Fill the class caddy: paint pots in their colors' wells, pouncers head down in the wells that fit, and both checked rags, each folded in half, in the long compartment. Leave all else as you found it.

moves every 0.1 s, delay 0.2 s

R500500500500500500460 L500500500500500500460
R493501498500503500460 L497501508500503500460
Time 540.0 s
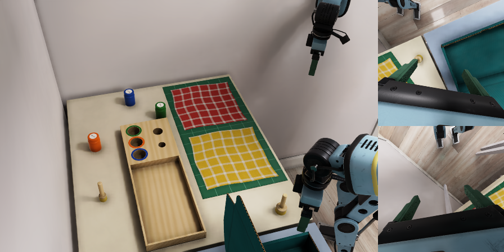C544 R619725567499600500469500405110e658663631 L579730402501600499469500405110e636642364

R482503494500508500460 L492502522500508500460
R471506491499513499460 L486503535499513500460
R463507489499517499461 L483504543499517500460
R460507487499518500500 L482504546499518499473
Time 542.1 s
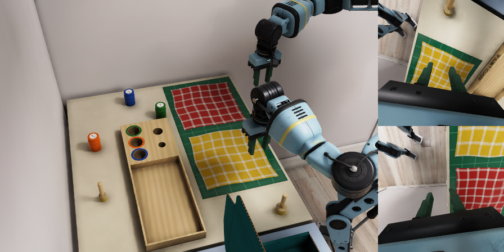C544 R568734551501600497410499457040e629671596 L555736463501600496410499457040e600691403

B505506552
R499500499 B506508558
B506507554
B504505541
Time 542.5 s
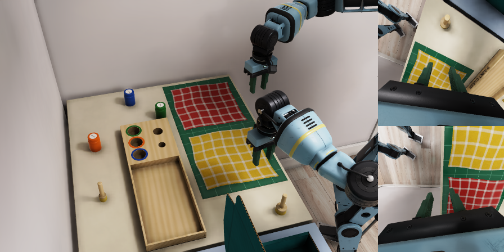C544 R560734535501600497416499446040e613671586 L559736446501600496416499446040e612691390

B502502522
hold
hold
hold
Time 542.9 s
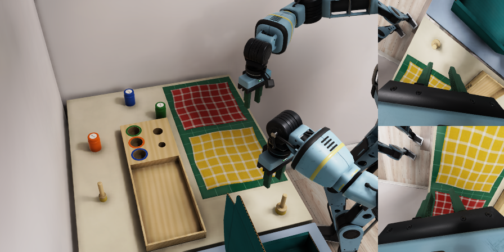C544 R555734520502600497422500437040e605670579 L563736432501600497422499438040e620691384

hold
hold
R500499500 L500499500
R500498501 L500498501
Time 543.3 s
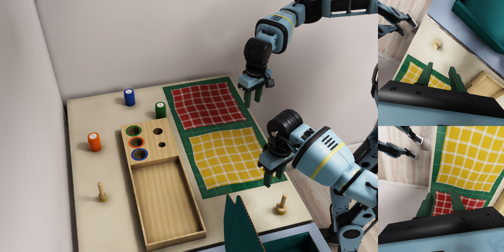C544 R556734521502600497422499438040e605671579 L563736433502600497422499438040e619691384

Re495503506 Le497504497
R499499500e491507508 L500499500e495508495
R500501500e489511510 L500501499500500500500e493512495
Re489508510 Le493511495
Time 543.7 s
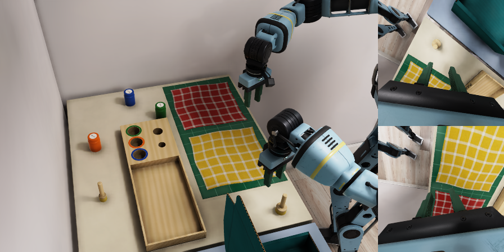C544 R556734521502600497422499438040e603673581 L563736433502600496422499438040e618693383

Re489511510 L500497500e492514495
R500498500e488514509 Le490516496
Re488515508 L500498500e489518496
Re489515507 Le489519497
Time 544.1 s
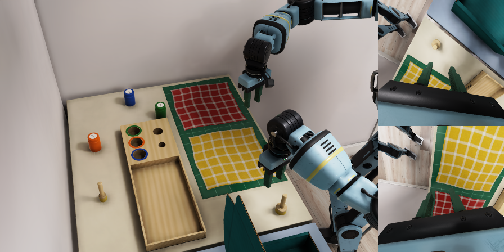C544 R556734521502600497422499438040e599677585 L563735433501600497422499438040e615699381

Re490515506 L500499500e489519498
Re490516504 L500500500e489518499
R500500500e491516503 Le489513497
Re492515502 L500500500e489506494
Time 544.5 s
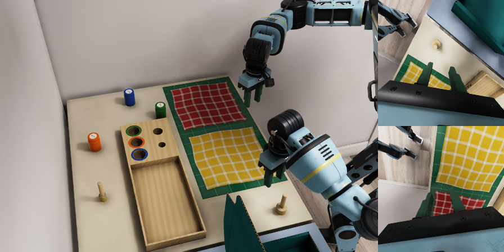C544 R556734521501600497422499438040e594684588 L563735433501600497422499438040e610707380

Re493514502 Le490503493
R500500500e493514501 Le491503494
R500501500e494513500 L500500500e492503495
Re495511500 L500501500e494502496
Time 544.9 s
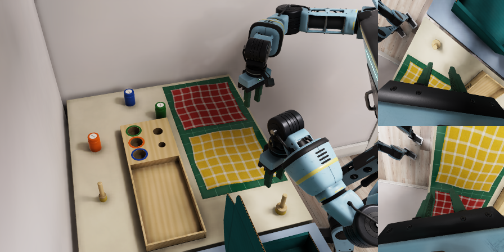C544 R556734521501600497422499438040e591691589 L563735433501600497422499438040e606709378

Re496508500 Le495501497
L500501500
R500502500e498506499 Le498502499
Re498505499 L500501500
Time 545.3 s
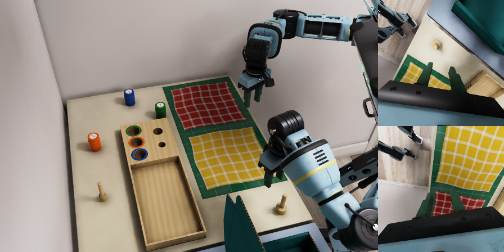C544 R556734521501600497422499438040e589694589 L563736432501600497422499438040e604710376

hold
hold
hold
hold
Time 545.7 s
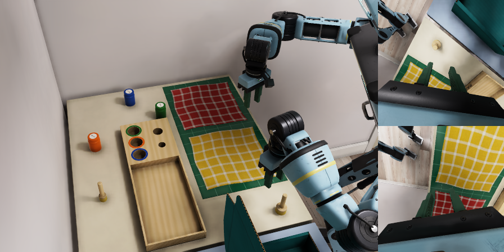C544 R555734521501600497422499438040e589695589 L563736432501600497422499438040e603710376

R500501500
R500501500 L500501501500501500500
R492508495501504500500 L493507511500505500500e493496505
R481517489501510500500 L485515524501510500500e484495514
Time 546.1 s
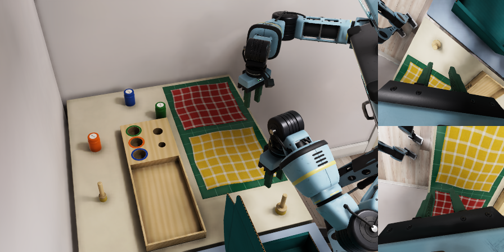C544 R556734521501600497422499438040e589696589 L563736433501600497422499438040e603711376

R471524484501515500500 L477521534501514500500e478492519
R467527482501517500500 L474525540501517500500e474490525
R466529481501518501500 L472525542502518500500e474492528
R467528482502517501500 L474525541502517500500e476500532
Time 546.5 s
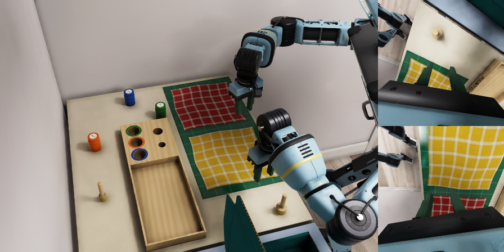C544 R545743515502600498411501454040e587698578 L554744446501600498411500454040e594707384

R473522485502514501500 L478519533502514501500
R480513488501510501500 L485512523501510501500
R489507494500506501500 L492507513501506501500
R496504498
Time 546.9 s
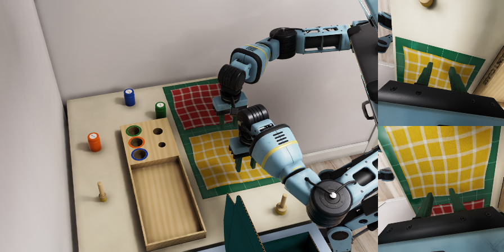C544 R533752509501600501404501473040e585700563 L545752460501600500404501474040e586708396

R499502500 L500502500500500500500
R500502500 L500502500
hold
hold
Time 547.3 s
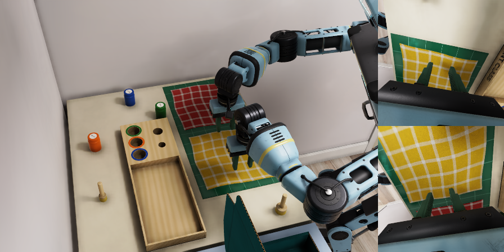C544 R532753508500600500403500475040e586701562 L544753461500600500403500476040e586709397

hold
R499511504500499501500 L501512502
R498523508500499502500 L501524504500499500500
R498528508 L500530505
R499525505500499501500 L500526503500499500500
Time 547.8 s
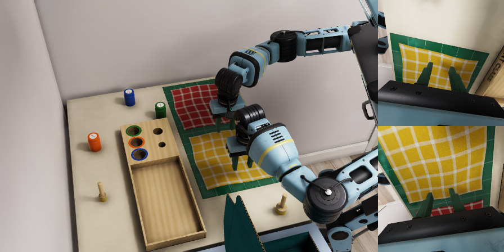C544 R532756509499600500403499475040e586704564 L544757462501600500403500475040e586711398

R500521503 L500521501
R500515501 L500516501
R500509500 L500509501
hold
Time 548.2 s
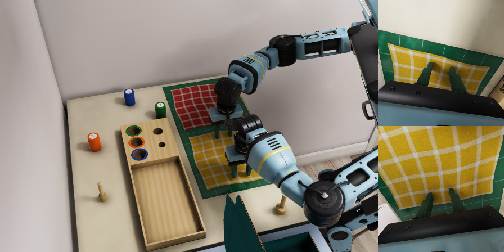C544 R531766511498600500404498474040e587708565 L544767463501600500403500474040e587715399

L500503500
hold
R499506500500500501490 L500503500500500500490
R499505500500500501490 L500503500500500500490
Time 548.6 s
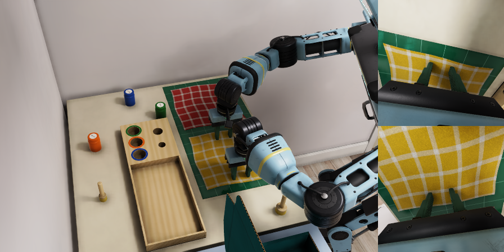C544 R531766511498600500404499474040e587708564 L544768463500600499403500474040e587716399

R499505500500500501490 L500504500500500500490
R498505500499500500490 L499504499500500500490
R498505500499501500490 L499504499500500500490
R497505500500501501490 L499504499500500500490
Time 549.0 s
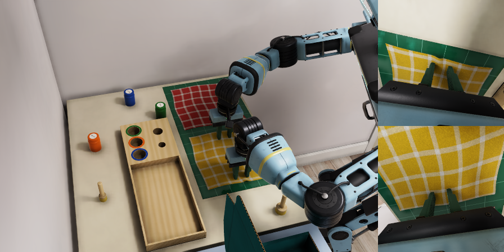C544 R532766511499600500404499473022e587708564 L545768463500600499403500474022e587716399

R498505500500500501490 L499504499500499500490
R498505500500500501493 L499504499500500500494
R498505501500500500494 L499504499500500499494
hold
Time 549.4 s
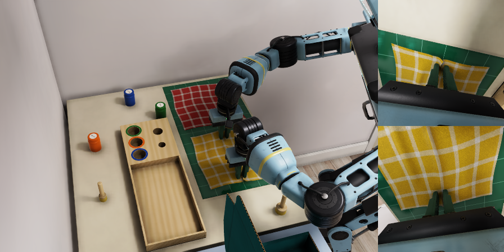C544 R531766511498600500404498474005e587708564 L545768463500600500403500474005e587716399

L499504499500500500500
hold
hold
R498489501 L499487499
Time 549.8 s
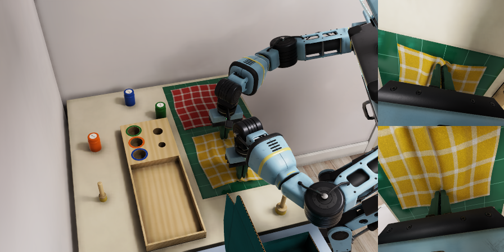C544 R532766511498600500404499473003e587708564 L545768463500600500403500474005e587716399

R498472501e497483506 L499470499
R499455501500500501495 L500454499500500500495e494477498
R501449501 L502448499
R500445500 L501443499e493466499
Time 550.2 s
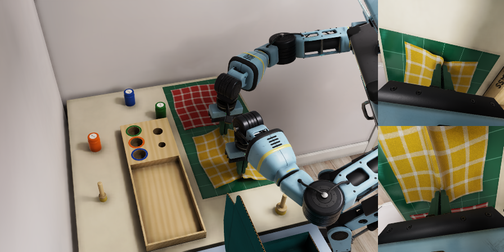C544 R531756511498600500404498474003e586703566 L544757463500600500403500474002e585711398

R501448502 L501447500e493459500
R504454507500502500500 L499453504499501500500e493461504
R508462513500504501500 L499461510499504501500e494465507
R512475520500508504500 L498475516499509504500e494473510
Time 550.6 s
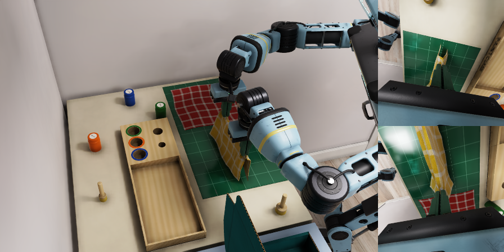C544 R532734512497600500403497475002e585691568 L544734464500600500403500474002e582695399

R515486524499513507500 L495487520498513508500e494483513
R519495528499517509500 L494496524498516509500e493493516
R521498530499517509500 L493500527498516509500e492497519
R520501527499514507500 L494502525498514508500e493499517
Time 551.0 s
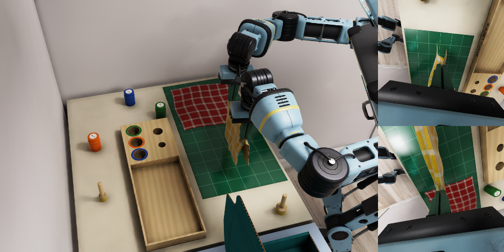C544 R538726521487599499401487492002e587690583 L542727472490600499401490492002e580687404

R515501521499511505500 L495501521499511507500
R509501512500507503500 L497501511499507504500
L499501503
hold
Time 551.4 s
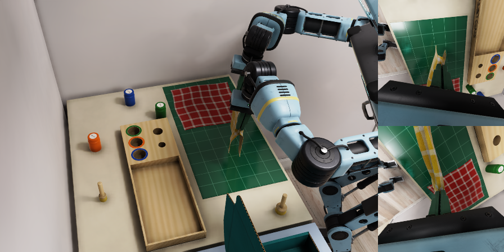C544 R545726530479598500403479508002e591692595 L541727481481598499402482508002e577687410

hold
hold
B501500501
B504498509
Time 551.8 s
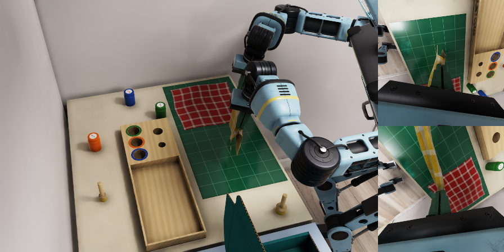C544 R545726530479598501403479508002e591692595 L540727481481598499402481509002e577687410

B511496523
B518494538
L497502500 B524493550
B530492560
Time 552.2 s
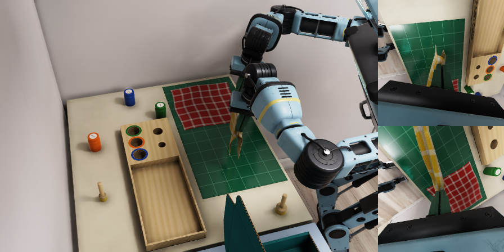C544 R540726524478598499402478502002e581692591 L538727474481598498402481503002e579686406

B533491567
B535491572
B536491573
B536491572
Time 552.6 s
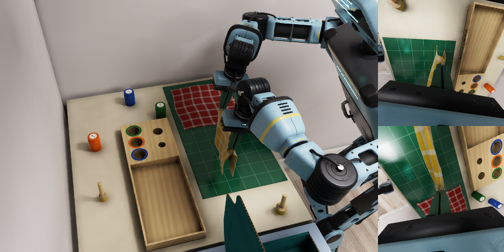C544 R524726500479598495404479483002e552692575 L532727452482598494403481484002e586687393

B533491568
B529491561
B524493551
B519495539
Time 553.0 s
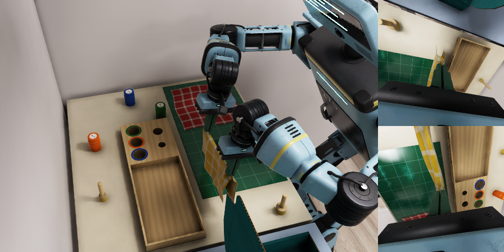C544 R512727473481598491409479464002e525692552 L530728427484598491408482464002e595687380

B512496526
B505498512
hold
hold
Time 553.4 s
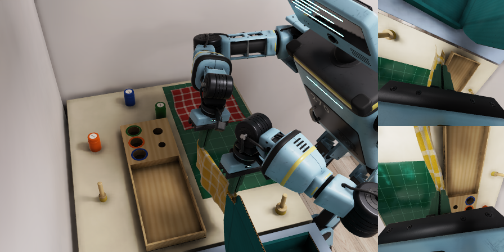C544 R509727461482598490413479456002e515692541 L531728417485598490412482456002e600687376

hold
hold
hold
R500500500 L500500500
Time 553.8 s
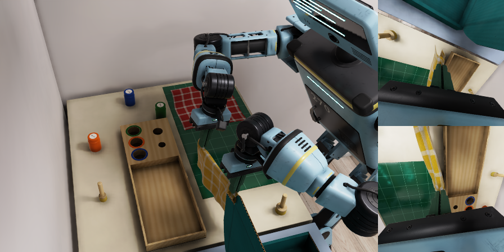C544 R510726462481598489412479457002e515692541 L531727417484598490412481457002e600687376

R499499503500501500500 L497500502500501500500
R495499513499507500500 L484500509498507501500
R488499522497512501500 L470500515497512502500
R478499521496512504500 L458500514496512504500
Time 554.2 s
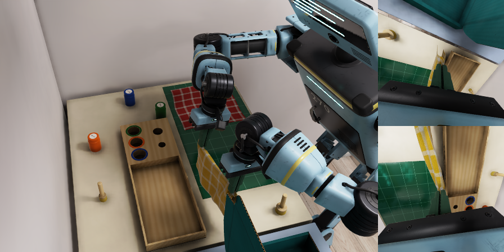C544 R509726464481598490411478461002e515692543 L529727418484598490410481461002e598687378

R468500512496509507500 L451501507495509508500
R456501499497505511500 L446503496495505512500
R449503489497501513500e500498498 L445504488496501513500e486501518
R448506485496500513500e500499494 L447506486497500513500e488502517
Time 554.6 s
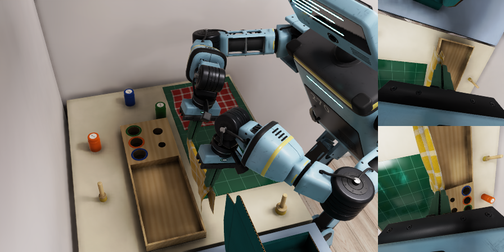C544 R496726469470595487409468474002e515693550 L509728422472595486408470475002e588687388

R450508486496500512500e501504493 L450508486496500513500
R452510487497500512500e501506490 L452511487496500513500
R455511487497500512500e501506489 L454512487497500512500
R458512487497499511500e502507490 L457513488497500511500
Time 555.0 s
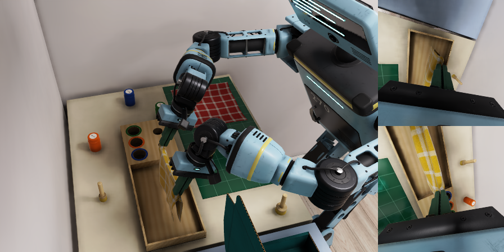C544 R474729463454587483416451476002e515694546 L487731416456588482415453476002e582689396

R465514489497499509500e502509490 L464514490497500509500
R483519495499500503500e502510494 L482519495499500503500
R502525500501500496500e501510497 L502526500501500496500
R517528504503500489500 L517528504503500489500
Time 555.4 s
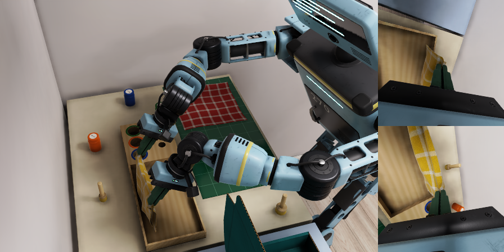C544 R460736459446582480421442478002e516698542 L473738412448583479420444478002e577693405

R527532507505500484500 L527531507504500484500
R531532508505500482500 L530532509505500482500
R531532508505500481500 L531533509505500481500
R531532509505500481500 L531532508505500481500
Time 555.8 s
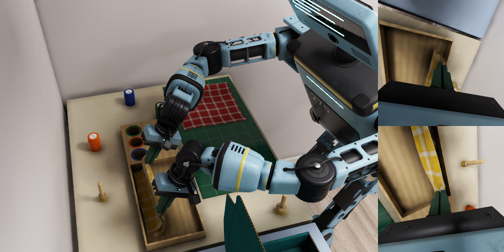C544 R470749462463592485411461475002e516703542 L483751414466593484411463475002e577698406

R530530508505500482500e503512497 L530530508505500482500
R526524507505500483500e503508495 L527524507505500483500
R521517505504500486500e502506494 L521517506504500486500
R512509503503500492500 L511509504502500492500
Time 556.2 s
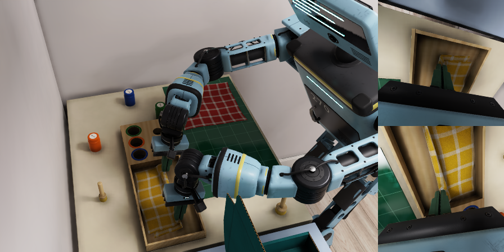C544 R482761465489599492404487473002e517708541 L496764418491599492404489474002e576703409

L504504501
hold
hold
R504498503500500498514 L504497499500499498514
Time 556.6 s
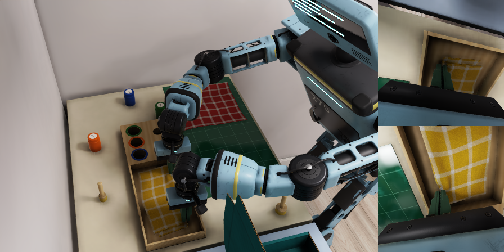C544 R485763466496600494404494473002e518709539 L499766419498600493404496474002e576704411

R507492504501500496500 L508491499501499496500
R504479503 L505477500501500497500
R500466501500499499500 L502466502500499499500
R494468503500492500500 L505469512500492499500
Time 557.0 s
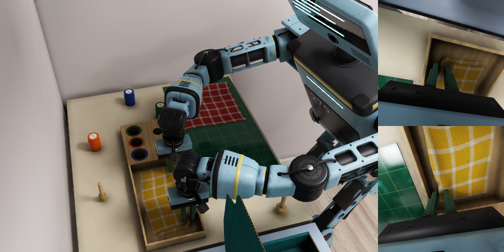C544 R487759467499600495404498473016e517707540 L500761419502600494404500473016e576702410

R489480506500483499524 L511481523500484499524e501491495
R483494509500476499500 L516494535500476499500e504499494
R479503512499471500500 L520503541500471500500e502507496
R479507513499469500500 L522508544500469500500e500510500
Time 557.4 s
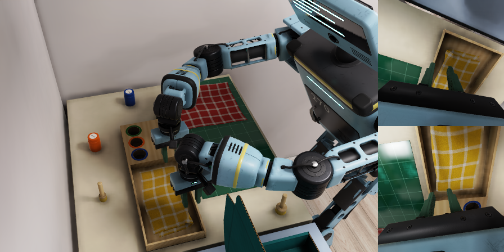C544 R483750470501600495412499453040e516702540 L505752428503600494412500452040e576698408

R480506513500470501500 L520507542500470500500
R485505509500477501500 L516506534501476499500
R489503506500484500500 L511504523501483499500
R494502503500491500500 L506503511501491500500
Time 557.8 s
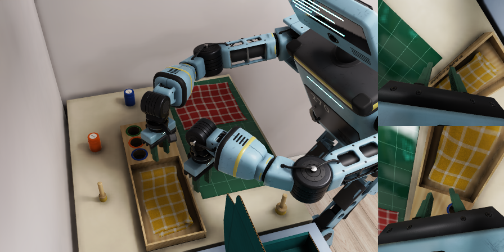C544 R475752475503600496438498421040e516702540 L513755445505600496439500421040e577702408

L502501504
L500500500500500500500
hold
hold
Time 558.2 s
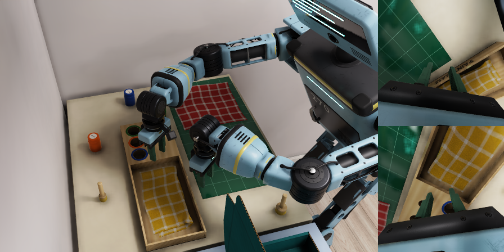C544 R473753475503600496445498416040e516702539 L514755448505600497445500416040e577703409

hold
B499501497
B498502489
B497504477
B495506464
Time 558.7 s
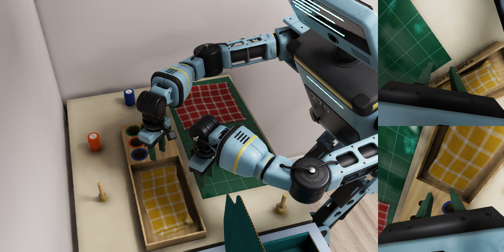C544 R473753476503600496444499417040e517702541 L514755449505600497445500417040e576703409

B494508453
B492510444
B491511436
B491512430
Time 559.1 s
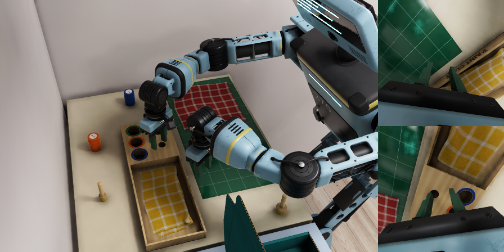C544 R474753494502600496435498424040e527702555 L512755462505600496435500424040e567703417

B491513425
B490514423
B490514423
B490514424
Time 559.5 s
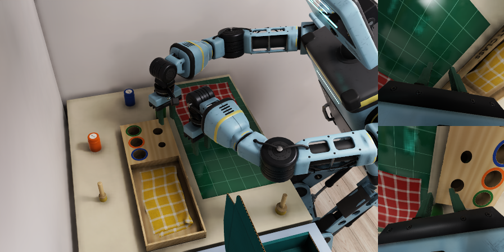C544 R482753527501600495420498440040e547702575 L511755488504600495420500439040e556703432

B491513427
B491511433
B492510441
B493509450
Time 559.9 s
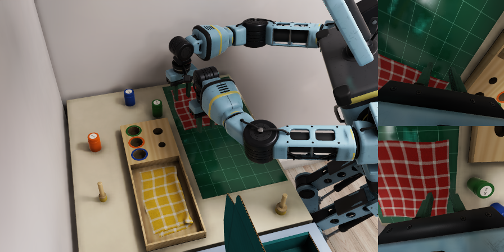C544 R497753558500600495409498459040e570702591 L517755513503600494409500459040e548703449

B495507460
B497505471
B498503484
hold
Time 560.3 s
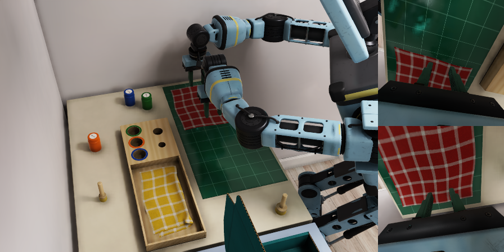C544 R510753576500600495404498472040e585702597 L523755528502600494404500472040e545703459

hold
hold
hold
hold
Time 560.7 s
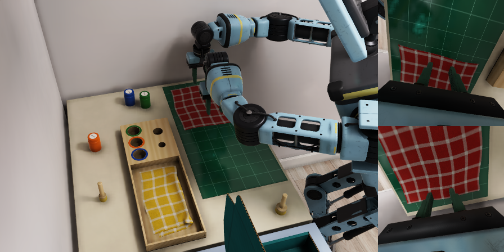C544 R512753578500600495404498474040e586702597 L524755530502600494404500474040e545703459

hold
R501512504 L500509502500501500500
R501524507500501500500 L501519505
R502529508 L501524505500501501500
R501525506500501499500 L500522504500501501500
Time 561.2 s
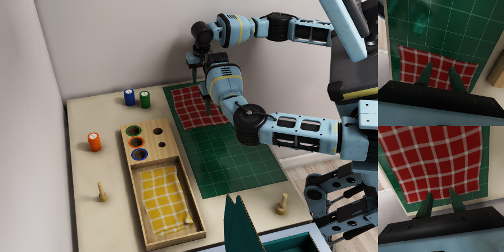C544 R512756579500600495403499474040e587704598 L524758531502600494403500474040e546705461

R501521503 L500519501
R500516500 L501516501
R500509500 L500509500
hold
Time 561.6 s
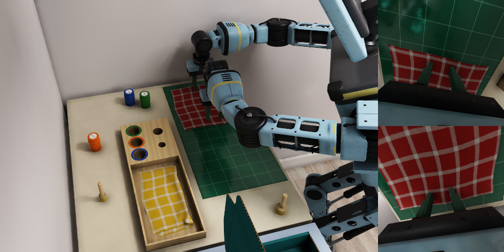C544 R512766581501600495403500475040e587708596 L525767532501600494403499475040e547709462

R500506500500500500500
hold
hold
R500506500500500500490 L499503500500500500490
R500505500500500500490 L499503500500500500490
